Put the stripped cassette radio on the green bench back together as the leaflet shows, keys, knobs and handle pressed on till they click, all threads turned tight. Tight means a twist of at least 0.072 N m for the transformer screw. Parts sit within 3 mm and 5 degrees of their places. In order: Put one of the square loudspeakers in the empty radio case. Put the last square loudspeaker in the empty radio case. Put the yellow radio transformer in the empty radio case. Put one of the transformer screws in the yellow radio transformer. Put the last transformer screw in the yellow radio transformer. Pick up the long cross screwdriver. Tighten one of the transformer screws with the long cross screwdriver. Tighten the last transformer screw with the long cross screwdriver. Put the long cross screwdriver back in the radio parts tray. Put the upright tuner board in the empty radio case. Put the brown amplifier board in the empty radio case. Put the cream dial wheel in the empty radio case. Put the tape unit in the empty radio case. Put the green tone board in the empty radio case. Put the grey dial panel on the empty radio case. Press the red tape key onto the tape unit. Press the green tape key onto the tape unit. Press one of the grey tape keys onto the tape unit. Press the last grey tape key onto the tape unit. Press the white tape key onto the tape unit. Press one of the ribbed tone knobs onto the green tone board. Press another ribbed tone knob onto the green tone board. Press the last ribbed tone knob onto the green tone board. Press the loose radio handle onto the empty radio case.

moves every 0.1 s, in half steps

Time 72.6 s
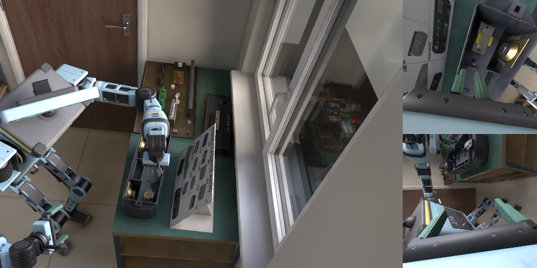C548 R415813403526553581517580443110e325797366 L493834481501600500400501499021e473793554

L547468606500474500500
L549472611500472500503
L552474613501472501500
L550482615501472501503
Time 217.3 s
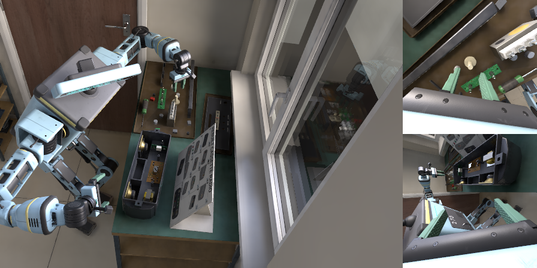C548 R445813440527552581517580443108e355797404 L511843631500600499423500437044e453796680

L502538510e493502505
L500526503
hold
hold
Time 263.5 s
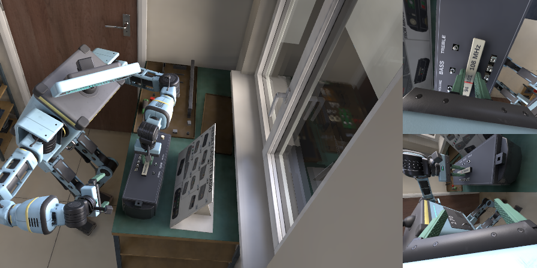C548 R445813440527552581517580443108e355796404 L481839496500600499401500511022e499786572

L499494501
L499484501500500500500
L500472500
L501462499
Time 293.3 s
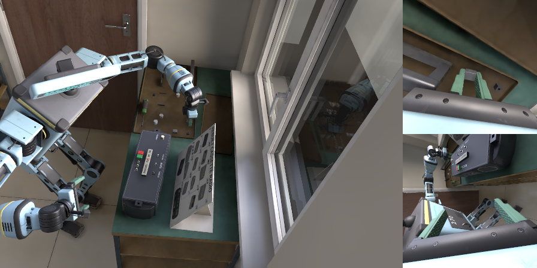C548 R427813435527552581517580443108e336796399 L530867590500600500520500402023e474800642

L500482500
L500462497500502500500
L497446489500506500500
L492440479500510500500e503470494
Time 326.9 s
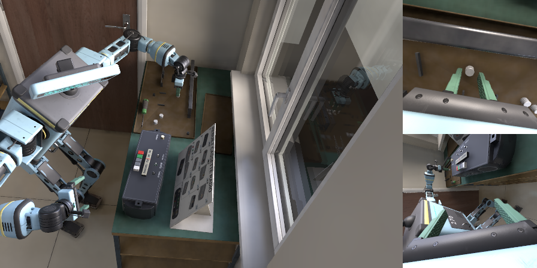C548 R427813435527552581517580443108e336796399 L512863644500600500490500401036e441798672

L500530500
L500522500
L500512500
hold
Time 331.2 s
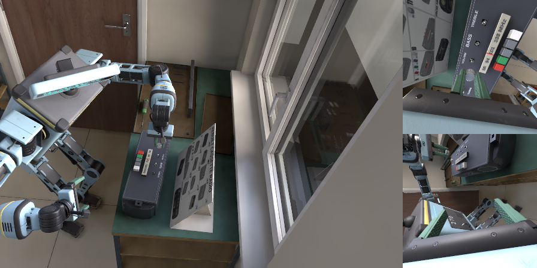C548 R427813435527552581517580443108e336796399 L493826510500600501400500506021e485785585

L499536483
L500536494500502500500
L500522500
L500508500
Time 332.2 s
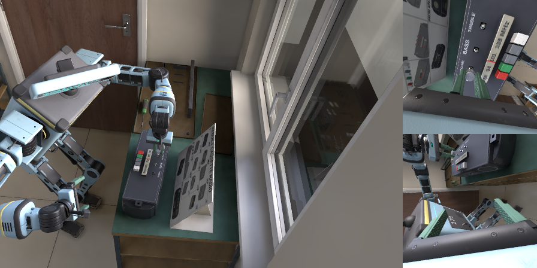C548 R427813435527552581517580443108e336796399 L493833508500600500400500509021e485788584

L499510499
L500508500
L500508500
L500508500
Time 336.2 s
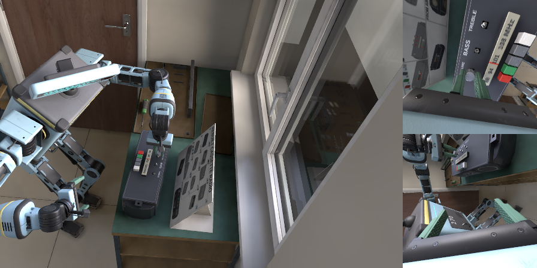C548 R427813435527552581517580442108e336796399 L493836508501600500400501509021e485790584

L497508495
L497508495
L496508496
hold
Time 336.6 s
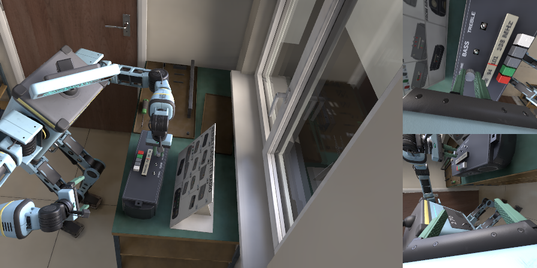C548 R427813435527552581517580442108e336796399 L492836507501600501400501509021e485790583

L496508499
L493508499
L494508500
L497508503
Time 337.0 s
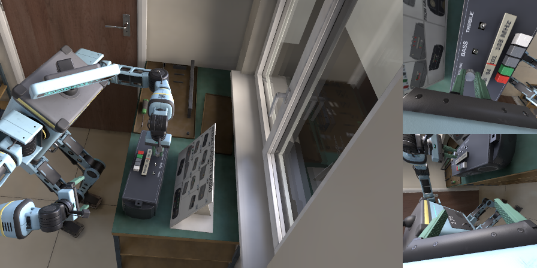C548 R427813435527552581517580443108e336796399 L492836507501600501400501509021e485790583

hold
L500508506
L502508507
L500506508
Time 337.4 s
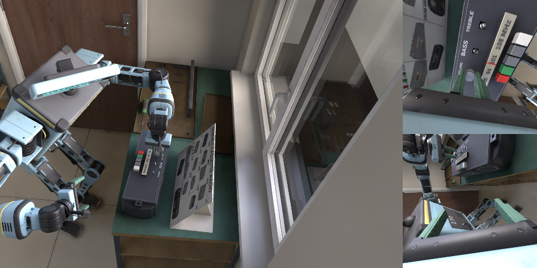C548 R427813435527552581517580443108e336796399 L492836508501600500400501509021e485790584

L500508508
L505508507
L502506504
L500506503
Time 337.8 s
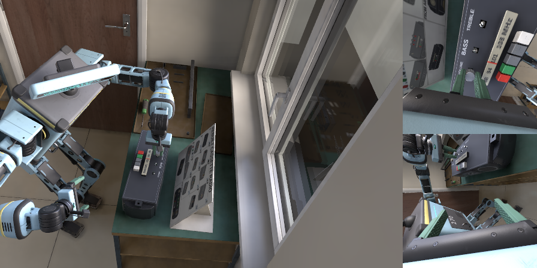C548 R427813435527552581517580443108e336796399 L492836508501600500400501509021e486790585

L501508501
L501508501
L500508503
L500506503
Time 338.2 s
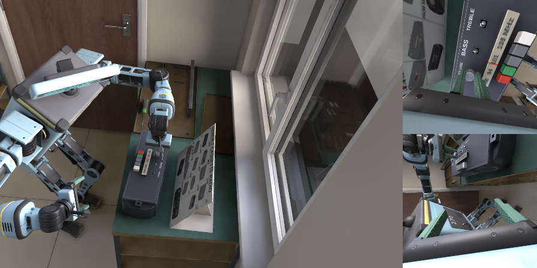C548 R427813435527552581517580443108e336796399 L492837508501600500400501509021e486791584

L500506500500500500500
L500508500
L500510500
L500512500
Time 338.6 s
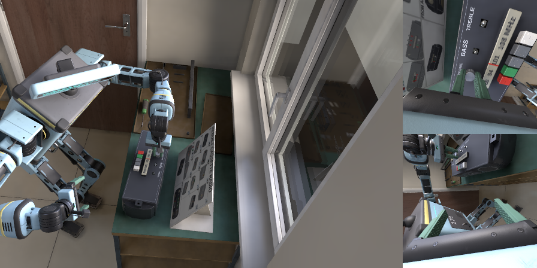C548 R427813435527552581517580443108e336796399 L492838508501600500400501509021e486791584

L500516500
L500518500
L500520500
L501520501
L501522501
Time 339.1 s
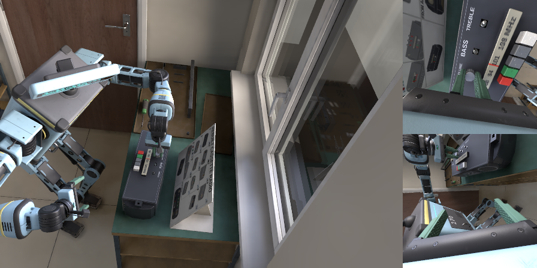C548 R427813435527552581517580442108e336796399 L492839508501600500400501509021e486792584

hold
hold
hold
L503502500500500500500
hold
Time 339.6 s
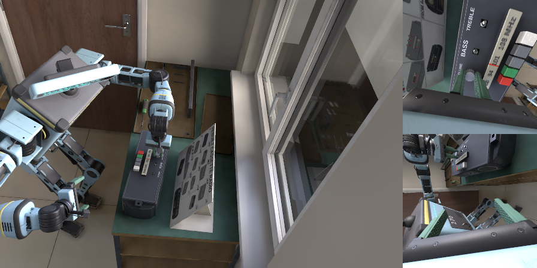C548 R427813435527552581517580443108e336796399 L492839508501600500400501509021e486792585

hold
L500502500
hold
L500502500500500500510
L500502500500500500508
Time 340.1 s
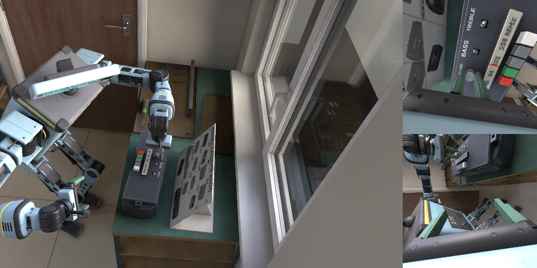C548 R427813435527552581517580443108e336796399 L492839508501600499400501509021e486792585

hold
hold
L500494500
L500478503
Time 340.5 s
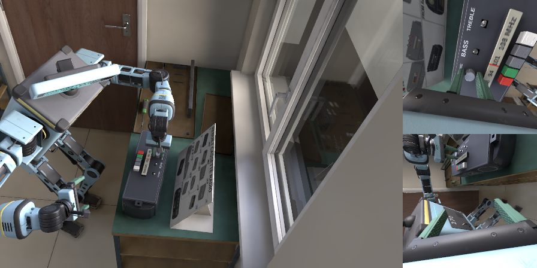C548 R427813435527552581517580443108e336796399 L492838508501600499400501509029e486792585

L500462508500502500500
L500460521500506500500
L498468538500510500504
L499482558501514501500
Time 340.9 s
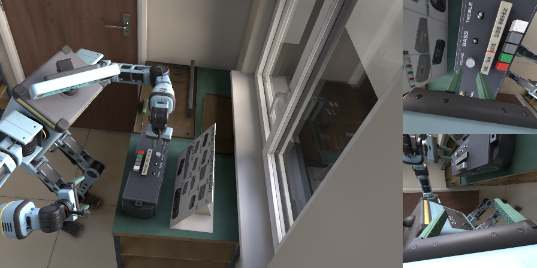C548 R427813435527552581517580443108e336796399 L492830514502600499401502514033e486788589

L499496579501520501503
L497508602499526501500
L497512618499530501504
L496514625501532501500
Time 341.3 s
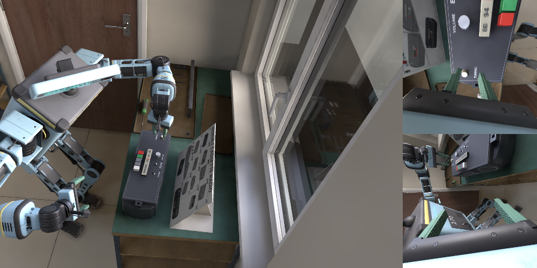C548 R427813435527552581517580443108e336796399 L492832534501600499405501531040e486790610

L497514626501532501503e470510624
L497514626501532501500
L497512626501532501504
L497514626501532501500
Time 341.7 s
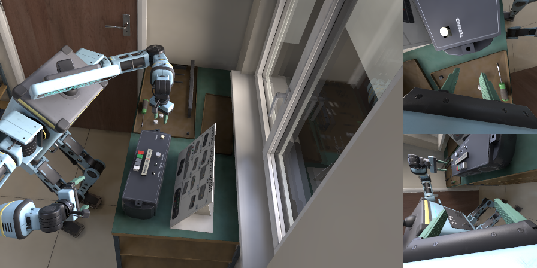C548 R427813435527552581517580443108e336797399 L491835565501600499417501556047e477793636

L497514626501532501500
L497516618501530501500
L497520605501526501504
L498534587501522501500
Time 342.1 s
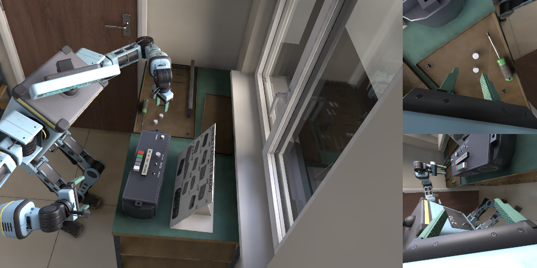C548 R427813435527552581517580443108e336797399 L490839589500600500431500572051e462796657

L498546565501516501500
L500560545500510500500
L500568530500508500500
L499558516
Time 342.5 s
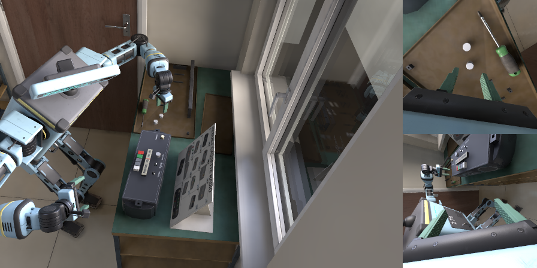C548 R427813435527552581517580443108e336797399 L490852598500600500437500577051e453799665

L499542504
L500520500
L500506500
hold
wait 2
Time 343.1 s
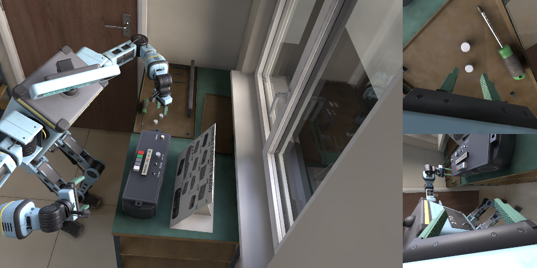C548 R427813435527552581517580443108e336797399 L490856598500600500437500577051e452800665

L500504500501500499496
L501510499501500499486
L501518499e504494498
L503524500e501498499
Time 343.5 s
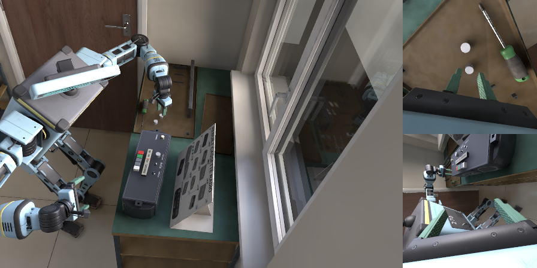C548 R427813435527552581517580443108e336797399 L490859598500600501437500577037e452800665

L503530500
L500536500
L500530500
L500520500500500500497
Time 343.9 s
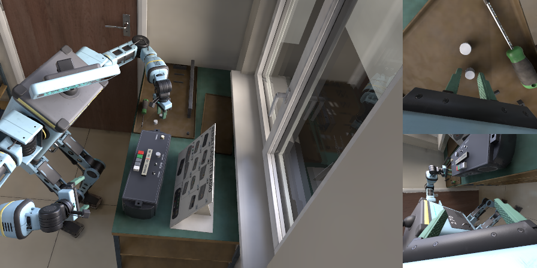C548 R427813435527552581517580443108e336796399 L491866598500600500437500577037e453801664

L500512500
hold
hold
L500500500500500500479
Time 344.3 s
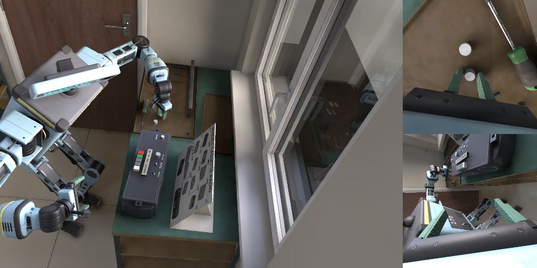C548 R427813435527552581517580443108e336796399 L491867598500600500437500577027e453802664

hold
hold
hold
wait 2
L500482500
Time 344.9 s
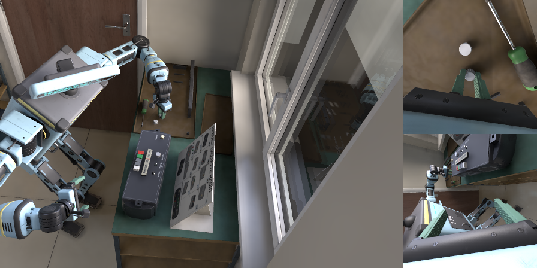C548 R427813435527552581517580443108e336796399 L491866598500600501437500577021e453802664

L500462497
L500440492500502500500
L500426482500504500500
L499426465500508500500
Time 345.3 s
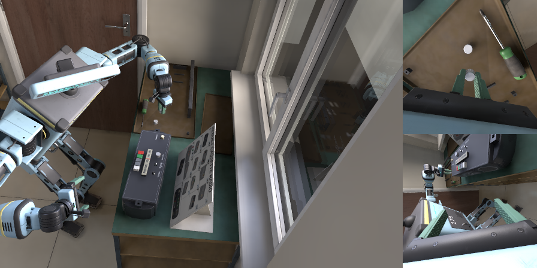C548 R427813435527552581517580443108e336796399 L491853595501600500438500579021e454800664

L500436449500510500500
L503450430500514500500e555484450
L502460413500520500500
L500466398500522500500
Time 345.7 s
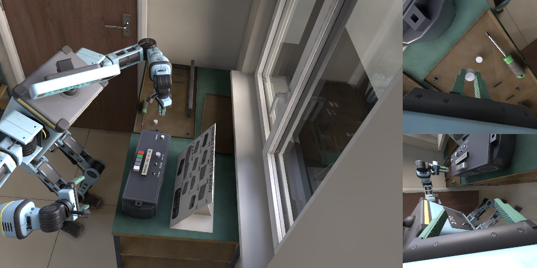C548 R427813435527552581517580442108e336796399 L491843582501600500447500585021e465797654

L501474388500524500500
L502474384500526500500
L500474382500526500500e556480395
L500474382500526500500
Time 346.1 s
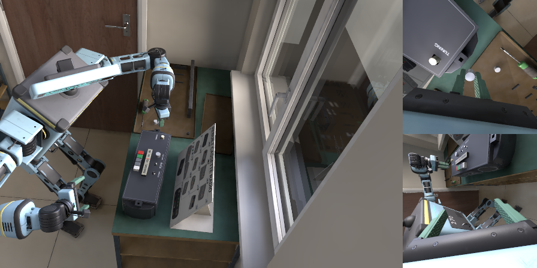C548 R427813435527552581517580442108e336796399 L491836553500600501466499594021e479794632

L500474382499526499500
L502474384499524499500
L502474384499524499500
L500474382500526500500
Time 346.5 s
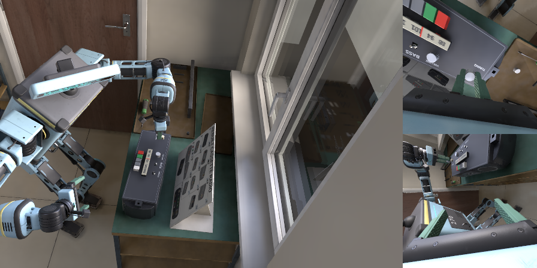C548 R427813435527552581517580442108e336796399 L491830528500600501485499599021e486791606

L501474385500526500500
L501476388499524499500
L501478394499524499500
L502486413499520499500
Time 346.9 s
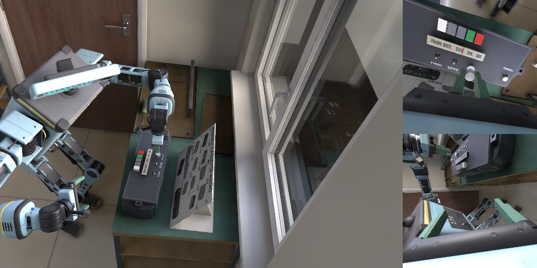C548 R427813435527552581517580442108e336796399 L491825504500600501503499600021e485787581

L502498435499514499500
L503516457499508499500
L503528473499506499500
L502536486
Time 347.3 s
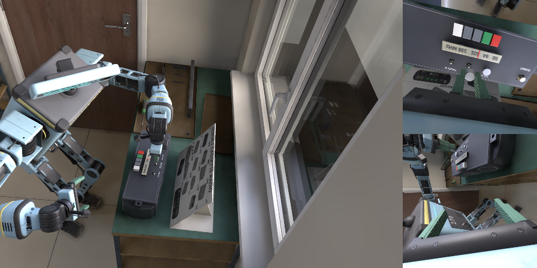C548 R427813435527552581517580442108e336796399 L491829495501600501509499600021e482788571

L500534494
L499520499
L500508500
hold
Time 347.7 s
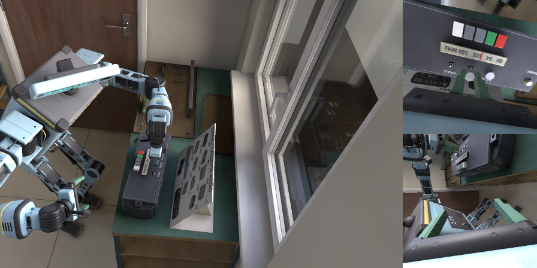C548 R427813435527552581517580443108e336796399 L491833495501600500509500600021e482790570

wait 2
L501502501
L500506503
L500510503
L500510500
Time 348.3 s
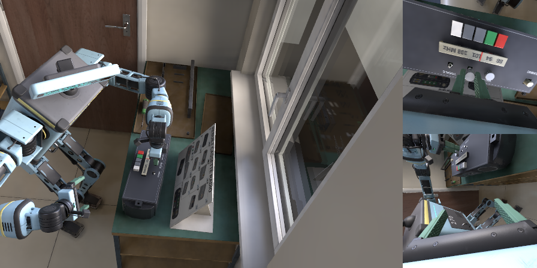C548 R427813435527552581517580443108e336796399 L491834495501600500509500600021e482791571

L500510500
L500508500
L500508500
L500508500e500496503
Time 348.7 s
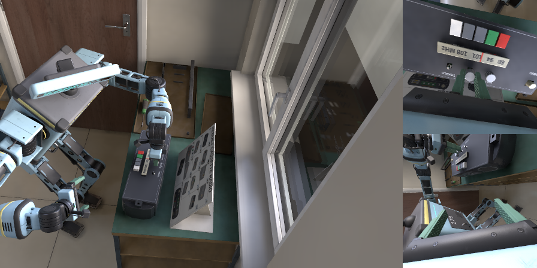C548 R427813435527552581517580443108e336796399 L491836495501600500509500600021e482792571

L500508500
L500508500
hold
hold
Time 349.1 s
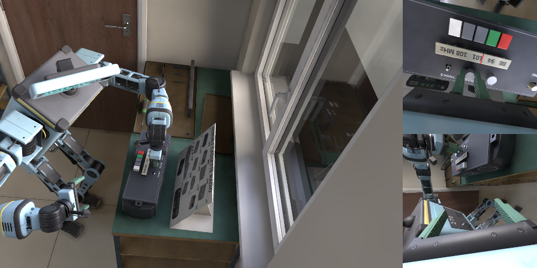C548 R427813435527552581517580443108e336796399 L491838495501600500509500600021e482792571

L500500500
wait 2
L500504500
L500510500
L500514500
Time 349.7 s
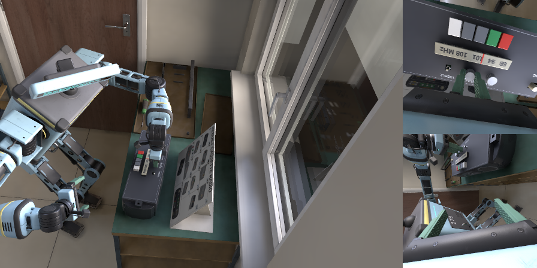C548 R427813435527552581517580443108e336796399 L491838495501600500509500600021e482792571

L500518500
L501520501500502500500
L501518501
L501510501
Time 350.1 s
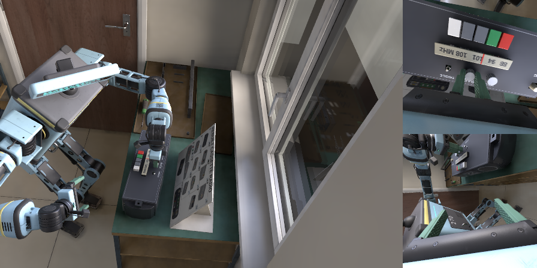C548 R427813435527552581517580443108e336796399 L491839495501600500510500599021e483792572

L501504501
L501502501
hold
hold
L500502500501500499510
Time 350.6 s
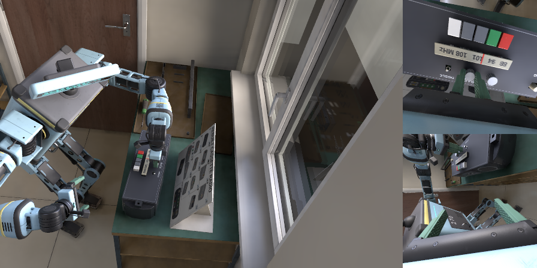C548 R427813435527552581517580443108e336796399 L491839495501600500510500599021e483792571

L500502500500500500508
L500502500500500500500
hold
L499490501
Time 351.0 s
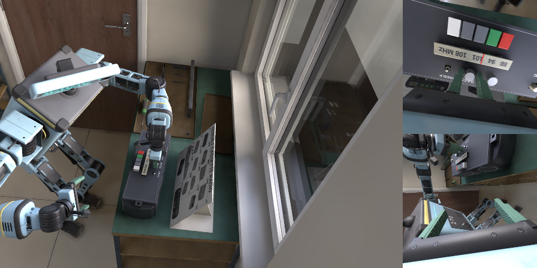C548 R427813435527552581517580443108e336796399 L491839495501600500510500599029e483793571

L499472504
L499460513
L499460526
L498472544500500500504
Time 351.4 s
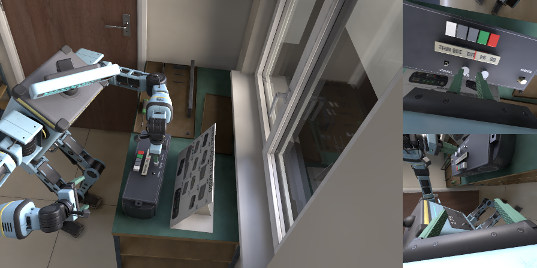C548 R427813435527552581517580443108e336796399 L491831499501600500510500599029e483789574

L495488565
L494500588500498500506
L491510610
L488514621500500503504
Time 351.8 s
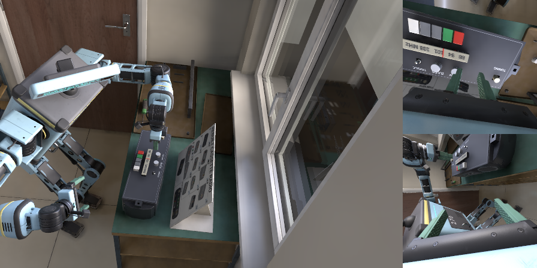C548 R427813435527552581517580443108e336796399 L489831520502600500509500600040e486790593

L487514625
L489514627501500501503
L489514627501500501500
L489514627500500503503e463506625
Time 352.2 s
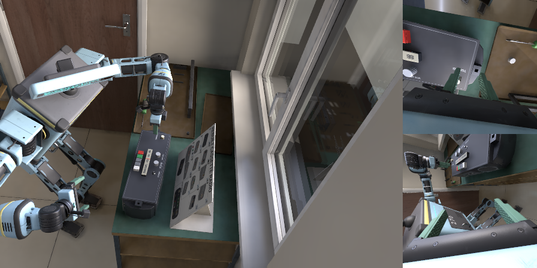C548 R427813435527552581517580443108e336796399 L487834547502600500509500600046e484794620

L490514628
L490514625501500501504
L490516617
L492524600
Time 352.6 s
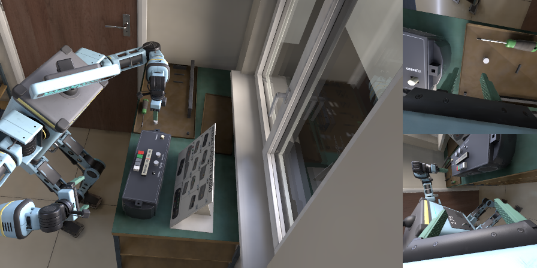C548 R427813435527552581517580443108e336796399 L485838574501600500509500600050e471796646

L495536581
L495552560
L497566543
L499566526501500501503
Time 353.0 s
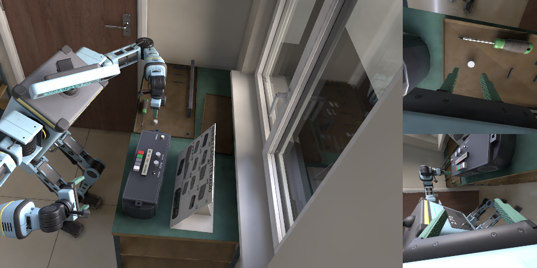C548 R427813435527552581517580443108e336796399 L484850585501600500509500600050e461799658

L501554511
L500534503
L500514500
hold
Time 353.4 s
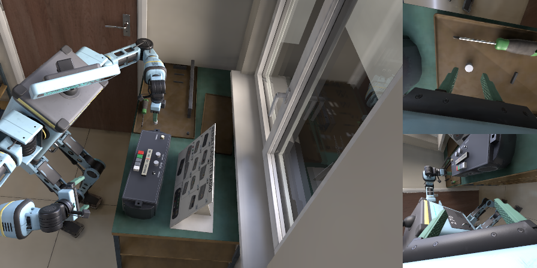C548 R427813435527552581517580443108e336796399 L484856586500600501509499600053e459802659

hold
hold
L500500500
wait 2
L500506500500500500494
L500510497500500500484
L500518497
L500526497
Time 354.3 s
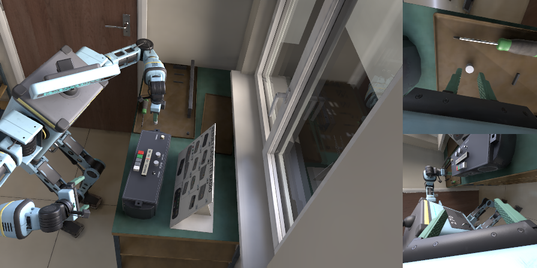C548 R427813435527552581517580443108e336796399 L484858586500600500509500600037e460802659

L500532500499500501500
L500534500e500504500
L501530501
L500522500499500499497
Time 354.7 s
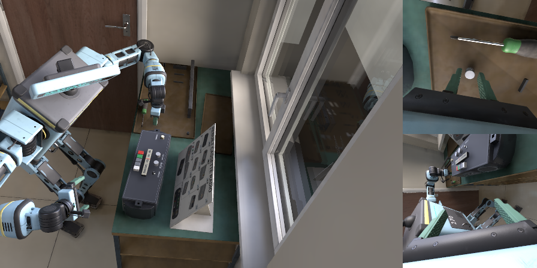C548 R427813435527552581517580443108e336796399 L484865586500600500509500600037e460804659

L500512500499500499497
hold
L500500500
L500500500500500500479
